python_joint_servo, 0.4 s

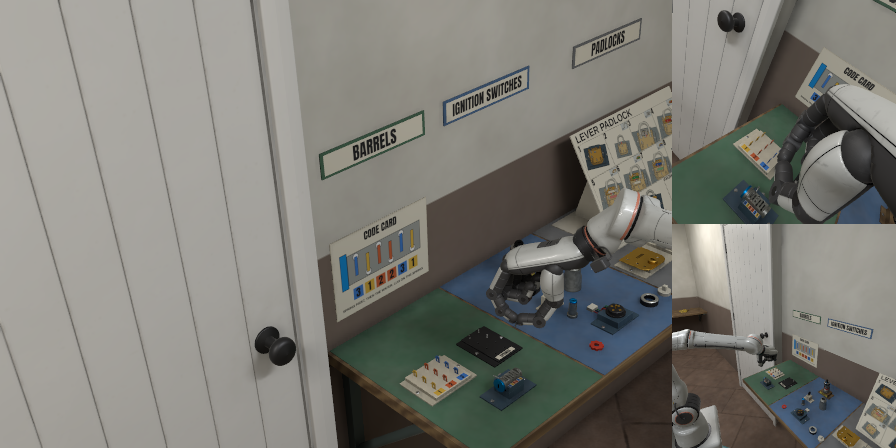R joints 5 -16 120 31 61 -75, 511 125 174, 3 26 -96, 82 54 17, 0, tips 24 57 155, 27 74 157, 9 62 95, -14 58 85, -30 57 77. Torso joints 338. Base. Camera -526 939 1144, 79 -36 -49, -45 -89 -8
arm.servo_j([0.094, -0.281, 2.093, 0.541, 1.069, -1.301])
arm.gripper.move(0.000)
arm.move_thumb(0.024, 0.057, 0.155)
arm.move_index(0.027, 0.074, 0.157)
arm.move_middle(0.009, 0.062, 0.095)
arm.move_ring(-0.014, 0.058, 0.085)
arm.move_little(-0.030, 0.057, 0.077)
torso.move(0.338)
base.move(0.000, 0.000, 0.000)

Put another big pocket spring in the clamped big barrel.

arm.servo_j([0.005, -0.215, 2.205, 0.538, 0.782, -1.181])
arm.move_thumb(0.025, 0.060, 0.153)
arm.move_index(0.028, 0.071, 0.155)
arm.move_middle(0.009, 0.062, 0.096)
